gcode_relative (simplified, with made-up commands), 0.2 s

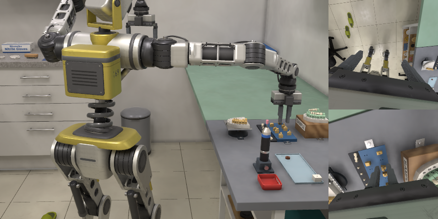R 368 -634 47, 0 0 -100, 33 -94 0, 20. L 403 -2 334, 0 0 -100, 0 -100 0, 110. Base. Camera -1240 -626 612, 90 29 -32, 30 -95 0

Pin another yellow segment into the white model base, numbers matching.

T1 G91 G1 X0.0 Y0.0 Z-12.1
